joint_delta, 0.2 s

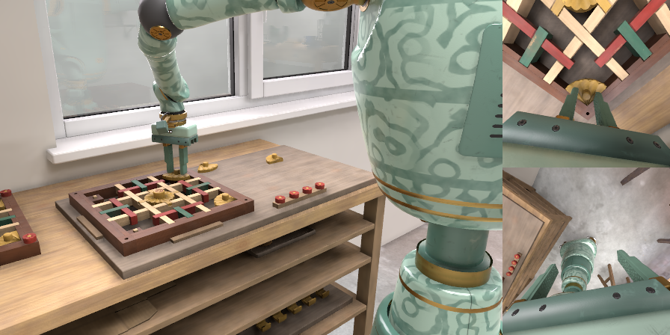R joints 98 47 -93 130 -122 108 -131, 346 -167 304, 0 0 -100, 0 -100 0, 110. L joints 66 73 -101 70 112 -61 -8, 376 572 60, 0 0 -100, 36 93 0, 30. Torso joints 406. Base. Camera -698 349 438, 94 2 -33, 2 -100 -1

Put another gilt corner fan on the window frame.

L500502500502499500501500 B500500500
